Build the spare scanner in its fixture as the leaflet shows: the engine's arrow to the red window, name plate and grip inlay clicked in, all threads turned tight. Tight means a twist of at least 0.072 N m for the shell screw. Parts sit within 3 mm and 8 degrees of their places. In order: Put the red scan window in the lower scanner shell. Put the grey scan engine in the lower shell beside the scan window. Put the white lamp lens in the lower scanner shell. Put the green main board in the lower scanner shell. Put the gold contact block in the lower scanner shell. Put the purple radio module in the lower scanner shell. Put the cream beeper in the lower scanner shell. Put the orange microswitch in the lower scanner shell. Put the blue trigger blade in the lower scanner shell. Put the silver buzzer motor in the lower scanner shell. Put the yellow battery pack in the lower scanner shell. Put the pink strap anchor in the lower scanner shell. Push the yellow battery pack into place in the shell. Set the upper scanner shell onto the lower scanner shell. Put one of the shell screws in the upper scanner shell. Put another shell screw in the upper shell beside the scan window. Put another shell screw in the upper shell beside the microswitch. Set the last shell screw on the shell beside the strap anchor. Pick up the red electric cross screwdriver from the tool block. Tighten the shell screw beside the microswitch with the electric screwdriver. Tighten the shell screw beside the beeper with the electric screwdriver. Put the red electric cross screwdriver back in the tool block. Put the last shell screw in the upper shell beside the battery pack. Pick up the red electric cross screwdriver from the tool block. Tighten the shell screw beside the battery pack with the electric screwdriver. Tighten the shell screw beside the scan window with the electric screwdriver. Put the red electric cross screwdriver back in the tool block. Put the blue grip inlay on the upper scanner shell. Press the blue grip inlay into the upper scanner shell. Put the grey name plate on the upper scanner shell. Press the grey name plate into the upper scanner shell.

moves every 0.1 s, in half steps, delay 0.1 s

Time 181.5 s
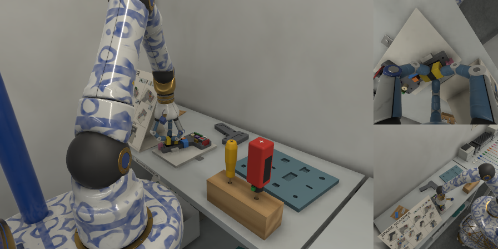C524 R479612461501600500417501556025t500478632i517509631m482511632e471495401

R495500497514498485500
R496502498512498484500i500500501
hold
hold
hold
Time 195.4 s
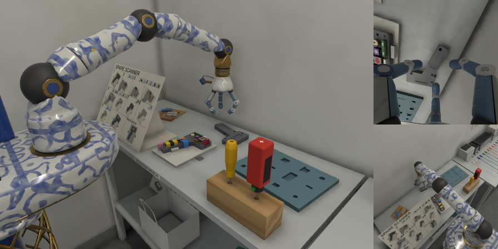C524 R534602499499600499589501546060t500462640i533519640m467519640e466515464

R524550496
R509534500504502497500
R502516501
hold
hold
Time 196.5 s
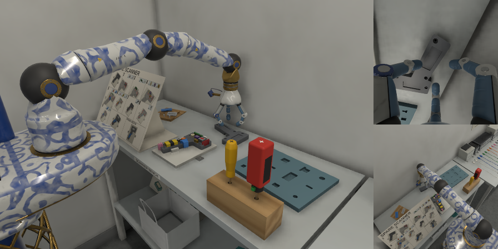C524 R540614498500600501589500546060t500462640i533519640m467519640e472527462

Rt500487507i492496504m508496504
hold
Rt500489505i494497504m506497504
Rt500495501i501500504m499500504
hold
Ri502501502m498501502
hold
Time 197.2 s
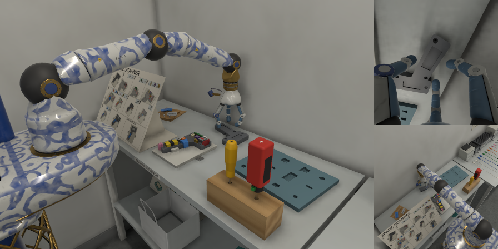C524 R540614498500600501589500546064t500448646i529517646m471517646e472527462

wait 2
R499510493
R500520487498500499500
R500524491
R499524497
R500516500
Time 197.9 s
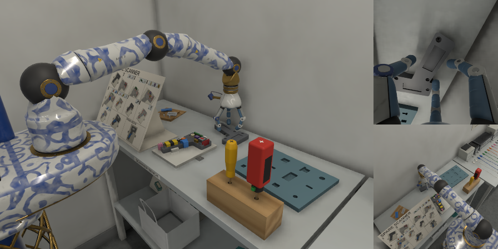C524 R540618497500600500589500546064t500447646i529517646m471517647e472528462

hold
hold
hold
Rt500512500i496498501m504497501
hold
Rt500511500i495497501m505497501
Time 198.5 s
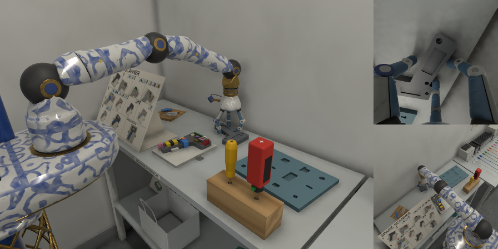C524 R540620497500600500589500546058t500453647i528516647m472516647e472529462

Ri494497500m506497500
Rt500503500i494496499m506496499
Rt500505500i494496499m507496499
Rt500506500i494495499m507495498
Rt500508499i494494499m507494498
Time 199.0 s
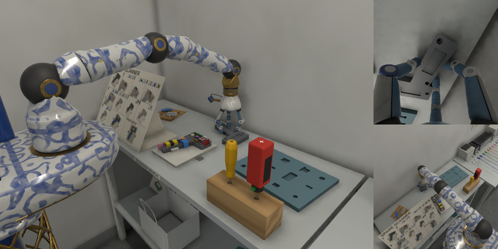C524 R540620497500600500589500546045t500459647i522514647m479513648e472529462

Rt500509498i494493498m507492497
Rt500511497i493491496m507491496
Rt500512496i493490496m506490496
hold
R500496500
R500482500
R496462498500498500500
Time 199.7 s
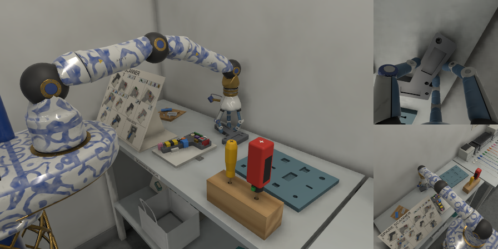C524 R540619497500600500589500546041t500458646i518511647m482511647e472529462

R484436492500488500500
R470420485500476500500
R450434475500460500500
R433464469499448502500
R428482466497444501500
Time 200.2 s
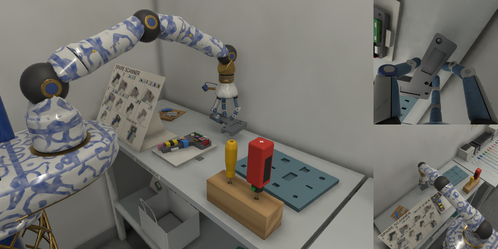C524 R534604493501600501579499561041t500458646i518511647m482511647e466510461

R426492465498442499500
R426498465500444500500e464440482
R425500463499442502500e468446479
R427500463497442501500
R427500463497442501500
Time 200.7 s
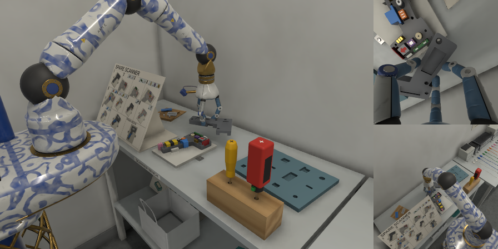C524 R514602484501600501537499593040t500458646i518511647m482511647e456490455

R428500464499444502500
R428498464500444500500
R428498464498444499500
R428500464497444501500
R437510469499452502500
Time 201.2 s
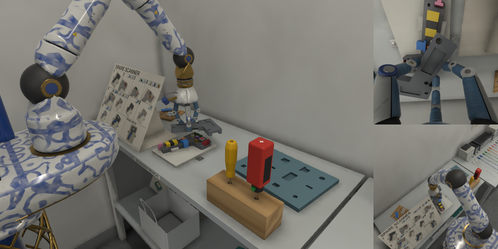C524 R492603473501600501478500598040t500458646i518511647m482511647e447476445

R450518475500462500500
R473522487500478500500
R491524496
R500516500499500502500
hold
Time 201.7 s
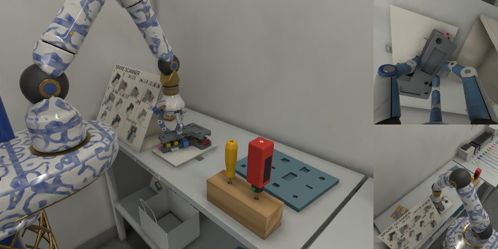C524 R483608469501600501456500590040t500458646i518511647m482511647e448476443

hold
hold
hold
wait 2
R500502496
R500502491501498498500
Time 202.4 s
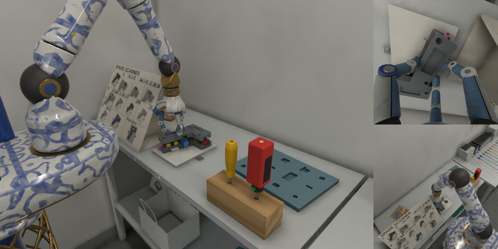C524 R483608469500600500456500590040t500458646i518511647m482511647e448476444

R501502489
R503502490
R501506494500498500500
R499506497
R500506500500500500500
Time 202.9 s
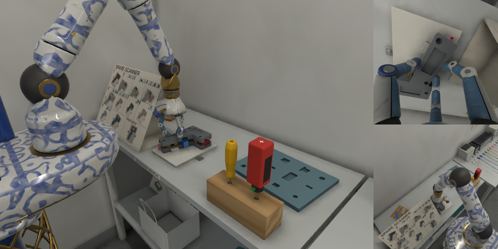C524 R483610467501600501454500589040t500458646i518511647m482511647e449476443

R500508500
hold
hold
hold
R500502500
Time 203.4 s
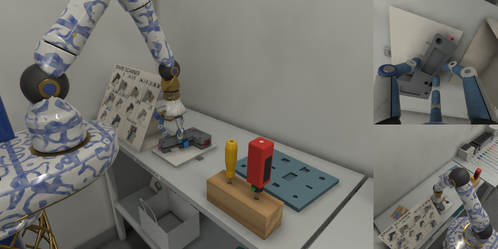C524 R483611467501600501455500589040t500458646i518511647m482511647e450477443

R500506500
R500508500
R501508498t500503500i500499499m500499500
R501506498t500505501i500498499
Rt500507501m499498500
